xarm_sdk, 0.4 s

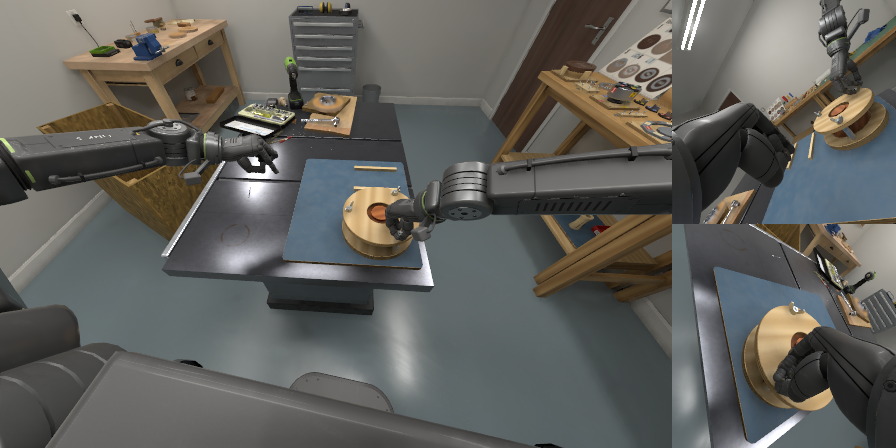R 448 -64 105, -7 -8 -99, 68 72 -10, 2, tips 6 28 103, 17 31 96, 0 55 106, -11 53 103, -26 49 92. L 527 237 185, 24 -52 -82, -35 74 -57, 0, tips 17 -37 67, 15 -40 105, 5 -37 62, -8 -34 56, -19 -33 50. Base. Camera 128 15 517, 62 11 -78, 18 -98 0
right.set_servo_cartesian([448.3, -64.1, 104.6, -174.0, 0.1, 136.5])
right.set_gripper_position(24)
right.move_thumb(6.1, 28.0, 103.2)
right.move_index(16.7, 31.0, 96.1)
right.move_middle(0.4, 54.8, 106.0)
right.move_ring(-11.2, 52.7, 102.6)
right.move_little(-25.9, 48.6, 91.8)
left.set_servo_cartesian([527.2, 237.2, 185.1, -145.2, 0.2, -155.0])
left.set_gripper_position(0)
left.move_thumb(17.5, -37.1, 67.3)
left.move_index(14.8, -39.9, 104.5)
left.move_middle(5.2, -36.5, 62.4)
left.move_ring(-8.2, -34.1, 55.8)
left.move_little(-18.6, -32.6, 50.0)
base.move(0.0, 0.0, 0.0)

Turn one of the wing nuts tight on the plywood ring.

right.set_servo_cartesian([449.8, -64.0, 104.1, -174.0, 0.1, 136.5])
right.set_gripper_position(208)
right.move_thumb(12.2, 25.1, 104.7)
right.move_index(18.7, 59.4, 106.0)
right.move_middle(2.4, 53.9, 105.0)
right.move_ring(-10.2, 54.0, 102.1)
right.move_little(-23.9, 55.6, 91.8)
left.set_servo_cartesian([528.2, 237.4, 184.5, -145.2, 0.2, -155.0])
left.move_thumb(17.5, -37.2, 67.2)
left.move_index(14.8, -39.7, 104.8)
left.move_middle(4.7, -36.4, 62.0)
left.move_ring(-8.2, -34.0, 56.1)
left.move_little(-18.5, -32.6, 50.3)
